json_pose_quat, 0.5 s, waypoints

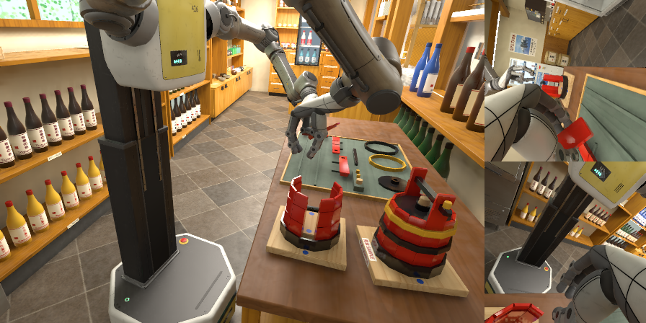R 527 -118 1015, -2 3 -100, -92 39 3, 21, tips 15 32 134, 25 69 135, 7 69 135, -11 44 71. L 489 305 926, 63 -22 -75, 18 97 -14, 26, tips 15 -28 134, 26 -71 135, 7 -70 135, -11 -46 60. Base. Camera 642 -735 1267, -36 83 -43, 91 42 4
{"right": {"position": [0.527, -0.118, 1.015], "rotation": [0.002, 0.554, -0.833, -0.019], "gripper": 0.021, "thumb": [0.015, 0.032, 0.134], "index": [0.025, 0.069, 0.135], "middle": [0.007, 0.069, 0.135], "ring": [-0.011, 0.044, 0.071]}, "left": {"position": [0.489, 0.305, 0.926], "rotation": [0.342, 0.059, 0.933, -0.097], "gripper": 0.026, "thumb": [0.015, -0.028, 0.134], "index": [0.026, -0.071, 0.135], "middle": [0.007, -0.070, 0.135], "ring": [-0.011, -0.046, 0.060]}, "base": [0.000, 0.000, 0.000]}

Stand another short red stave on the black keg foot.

{"right": {"position": [0.564, 0.018, 1.057], "rotation": [-0.006, 0.502, -0.865, 0.006], "thumb": [0.016, 0.032, 0.134], "middle": [0.007, 0.070, 0.135]}, "left": {"position": [0.537, 0.152, 0.941], "rotation": [0.571, 0.149, 0.791, -0.164], "gripper": 0.011, "thumb": [0.015, -0.044, 0.130], "index": [0.025, -0.064, 0.133], "middle": [0.006, -0.062, 0.133]}}
